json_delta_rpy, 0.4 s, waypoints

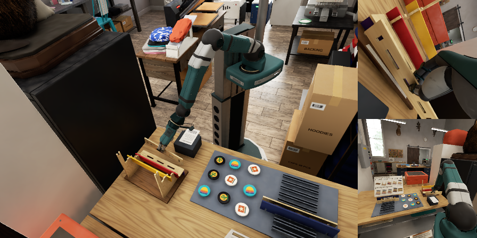R 114 -664 966, -26 -31 -91, 46 -87 16, 0, tips 16 41 122, 22 57 124, 6 56 124. Base. Camera 831 -872 1845, -67 31 -68, 52 84 -13

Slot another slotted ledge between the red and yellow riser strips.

{"arm": {"position": {"x": 24.6, "y": -0.4, "z": 46.1}, "rotation": {"roll": -13.5, "pitch": -6.6, "yaw": -0.5}, "thumb": {"thumb_x": 1.9, "thumb_y": 19.3, "thumb_z": -8.4}, "index": {"index_x": -0.8, "index_y": -12.2, "index_z": -4.5}, "middle": {"middle_x": -0.4, "middle_y": -10.5, "middle_z": -4.5}}}
